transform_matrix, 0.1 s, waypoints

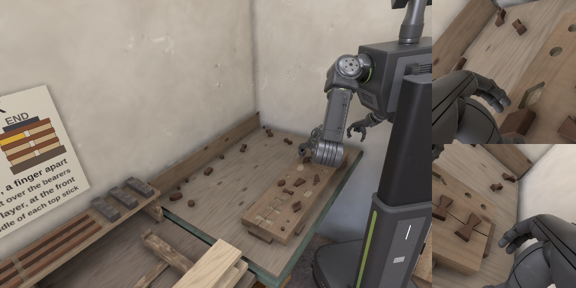R 268 -9 155, 4 2 -100, 86 50 5, 50, tips 13 8 104, 20 70 105, 5 71 106, -9 34 56, -18 33 50. L 260 245 89, 0 0 -100, -91 -42 0, 41, tips 13 -12 104, 20 -66 105, 6 -66 105, -8 -34 55, -18 -33 50. Base. Camera -843 743 837, 88 -3 -47, -10 -99 -11
right matrix: -0.502 0.864 0.041 0.268 0.865 0.502 0.020 -0.009 -0.003 0.045 -0.999 0.155; gripper: 0.050; thumb: 0.013 0.008 0.104; index: 0.020 0.070 0.105; middle: 0.005 0.071 0.106; ring: -0.009 0.034 0.056; little: -0.018 0.033 0.050
left matrix: 0.417 -0.909 0.003 0.260 -0.909 -0.417 -0.001 0.245 0.002 -0.003 -1.000 0.089; gripper: 0.041; thumb: 0.013 -0.012 0.104; index: 0.020 -0.066 0.105; middle: 0.006 -0.066 0.105; ring: -0.008 -0.034 0.055; little: -0.018 -0.033 0.050
base: 0.000 0.000 0.000

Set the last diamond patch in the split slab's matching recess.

right matrix: -0.507 0.861 0.039 0.268 0.862 0.507 0.022 -0.010 -0.001 0.045 -0.999 0.155; thumb: 0.013 0.009 0.105; index: 0.020 0.071 0.105
left matrix: 0.426 -0.905 0.001 0.260 -0.905 -0.426 -0.004 0.245 0.004 0.001 -1.000 0.079; gripper: 0.034; thumb: 0.013 -0.016 0.104; index: 0.020 -0.061 0.105; middle: 0.006 -0.061 0.105; ring: -0.009 -0.034 0.055; little: -0.018 -0.032 0.049
